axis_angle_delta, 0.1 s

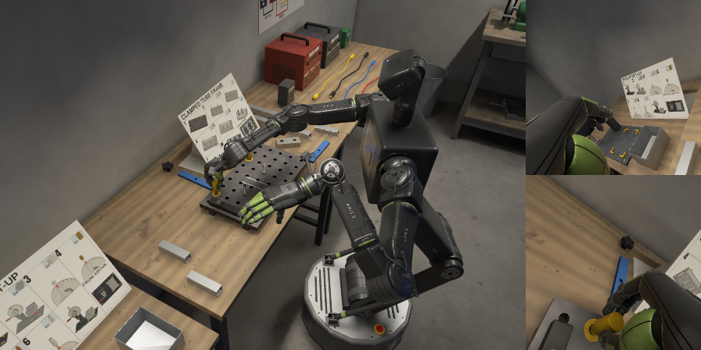R 641 9 910, 0 -1 -100, 82 -57 1, 16, tips 16 32 124, 24 62 125, 6 63 125, -10 43 56, -22 41 51. L 440 372 1131, 44 17 -88, -82 -33 -47, 96, tips 15 12 123, 21 -106 124, 4 -106 125, -13 -107 122, -28 -104 102. Base. Camera 388 1079 1892, 5 -76 -65, -100 -7 1

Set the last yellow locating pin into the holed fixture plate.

right position: 0.0 0.0 -0.3; gripper: 0.1; thumb: 0.0 1.4 -0.5; index: -0.1 -0.6 -0.2; middle: 0.0 -0.9 -0.4; ring: 0.0 0.0 0.0; little: 0.0 -0.1 0.0
left position: 0.0 0.0 0.0
base: 0.0 0.0 0.0
